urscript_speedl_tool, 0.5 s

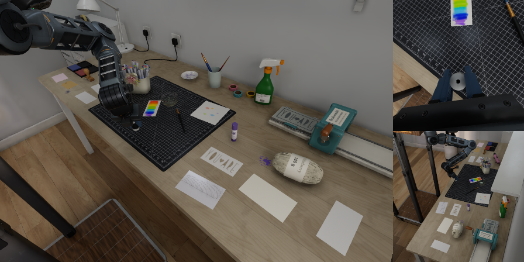R -283 540 660, -4 88 47, 100 1 7, 27. Camera 624, -4 67 74, 100 6 0

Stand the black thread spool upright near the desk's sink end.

speedl(in_tool([0.005, 0.018, -0.019, 0.00, 0.00, 0.00]), a=5)
rq_move(195)
